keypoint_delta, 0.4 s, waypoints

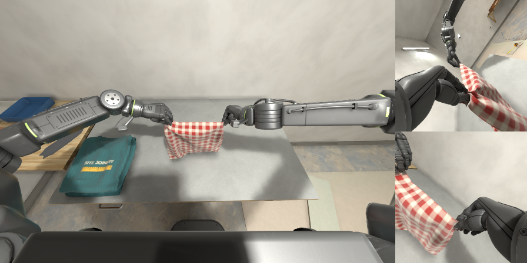R 112 402 360, -26 96 11, -21 -17 96, 0, tips 13 38 105, 18 44 106, 2 39 105, -10 38 102, -23 40 92. L -115 403 359, 42 88 23, -91 41 9, 0, tips 13 -31 105, 18 -42 105, 5 -41 106, -11 -38 102, -23 -40 91. Base. Head 0 52. Camera 1530, 0 79 61, 100 0 0

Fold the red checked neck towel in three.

R500543462502501482500504482t505535480i497477489m503491494r500501500l500500500 L502541461497505485497506485t505464479i498521489m500511494r500499500l500500500 B500500500
